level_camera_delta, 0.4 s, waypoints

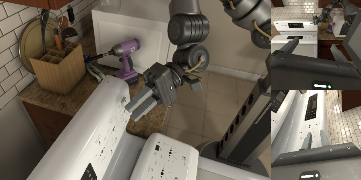R 8 359 300, -71 31 -63, -35 -94 -7, 28. L 653 259 191, -94 18 28, 32 23 92, 110. Camera 621, 2 69 72, 100 -3 0

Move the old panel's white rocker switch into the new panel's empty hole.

R498517509498517519500 L501500501500500500500
